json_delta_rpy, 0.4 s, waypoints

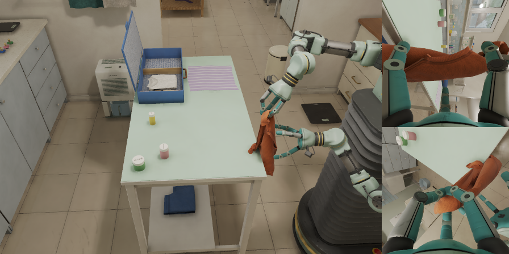R 613 -11 1072, 53 20 -82, -84 22 -49, 0, tips 0 -5 145, 6 2 147, -6 9 148. L 543 17 950, 98 -17 -10, 17 48 86, 142, tips 0 82 147, 71 -40 147, -71 -41 146. Base. Camera 944 952 1855, -2 -75 -66, -100 4 -1

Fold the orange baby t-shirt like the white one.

{"right": {"position": {"x": -1.8, "y": -0.5, "z": 5.1}, "rotation": {"roll": 0.0, "pitch": -0.1, "yaw": 0.0}, "grip": 0.33, "thumb": {"thumb_x": 0.0, "thumb_y": 27.1, "thumb_z": -20.7}, "index": {"index_x": -37.2, "index_y": -19.6, "index_z": -37.8}, "middle": {"middle_x": 36.8, "middle_y": -27.8, "middle_z": -39.9}}, "left": {"position": {"x": 55.8, "y": -11.9, "z": -2.5}, "rotation": {"roll": 0.0, "pitch": 0.2, "yaw": 7.0}, "index": {"index_x": 0.2, "index_y": -0.2, "index_z": -0.1}, "middle": {"middle_x": 0.1, "middle_y": -0.7, "middle_z": 0.1}}, "base": {"forward": -0.1, "left": 0.0, "turn_left": 0.0}}
